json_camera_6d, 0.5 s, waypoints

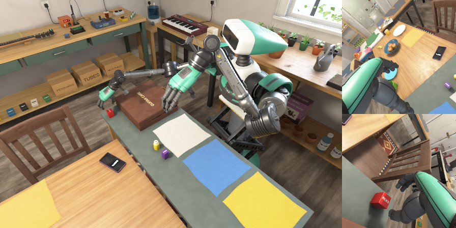R -400 -57 1312, -15 54 83, -79 44 -43, 53, tips 15 13 125, 24 81 125, 6 81 126, -10 40 66, -21 39 59. L 30 -48 743, 3 73 68, 89 -33 31, 96, tips 15 12 123, 21 -106 124, 4 -106 125, -13 -107 122, -28 -104 102. Base. Camera 1717, -4 -73 -68
{"right": {"position": [-0.400, -0.057, 1.312], "rotation": [0.591, 0.720, -0.363, -0.793, 0.436, -0.427], "gripper": 0.053, "thumb": [0.015, 0.013, 0.125], "index": [0.024, 0.081, 0.125], "middle": [0.006, 0.081, 0.126], "ring": [-0.010, 0.040, 0.066], "little": [-0.021, 0.039, 0.059]}, "left": {"position": [0.030, -0.048, 0.743], "rotation": [-0.456, -0.598, 0.659, 0.889, -0.334, 0.312], "gripper": 0.096, "thumb": [0.015, 0.012, 0.123], "index": [0.021, -0.106, 0.124], "middle": [0.004, -0.106, 0.125], "ring": [-0.013, -0.107, 0.122], "little": [-0.028, -0.104, 0.102]}, "base": [0.000, 0.000, 0.000]}

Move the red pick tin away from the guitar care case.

{"right": {"position": [-0.399, -0.017, 1.351], "rotation": [0.584, 0.724, -0.366, -0.798, 0.431, -0.421], "gripper": 0.054, "thumb": [0.015, 0.013, 0.125], "index": [0.024, 0.081, 0.125], "middle": [0.006, 0.081, 0.126], "ring": [-0.010, 0.040, 0.066], "little": [-0.021, 0.039, 0.059]}, "left": {"position": [0.030, -0.048, 0.743], "rotation": [-0.456, -0.598, 0.659, 0.889, -0.334, 0.312], "gripper": 0.096, "thumb": [0.015, 0.012, 0.123], "index": [0.021, -0.106, 0.124], "middle": [0.004, -0.106, 0.125], "ring": [-0.013, -0.107, 0.122], "little": [-0.028, -0.104, 0.102]}, "base": [0.000, 0.000, 0.001]}
